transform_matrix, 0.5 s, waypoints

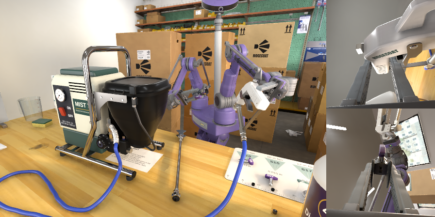R 342 442 235, -35 87 36, -57 11 -81, 30. L 316 766 302, 94 34 2, 14 -32 -94, 32. Camera 787 1211 447, -30 -90 -31, -95 33 -1
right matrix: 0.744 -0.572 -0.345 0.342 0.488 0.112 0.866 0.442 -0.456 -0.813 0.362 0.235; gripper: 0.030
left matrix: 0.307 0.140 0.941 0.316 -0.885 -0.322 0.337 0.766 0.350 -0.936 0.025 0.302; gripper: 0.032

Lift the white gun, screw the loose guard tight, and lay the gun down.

right matrix: 0.741 -0.577 -0.343 0.296 0.491 0.117 0.863 0.511 -0.458 -0.808 0.370 0.235; gripper: 0.001
left matrix: 0.151 0.556 0.817 0.242 -0.648 -0.568 0.507 0.741 0.746 -0.606 0.275 0.296; gripper: 0.000
